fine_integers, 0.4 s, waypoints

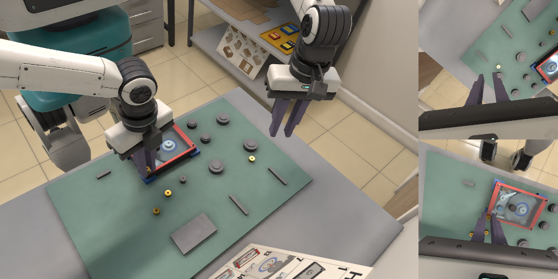R 428 -48 53, 0 0 -100, -10 99 0, 13. L 578 222 137, 0 0 -100, -63 -78 0, 24. Base. Camera 767 -222 634, -42 46 -78, 66 75 9
42754,-4758,5306,1623,-31345,-24,1303,57779,22198,13656,29592,-10459,-23,2379,0,0,0

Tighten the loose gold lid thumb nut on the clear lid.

42748,-4761,5318,1620,-31346,-24,2803,57777,22194,13657,29591,-10461,-22,2379,-20,0,0
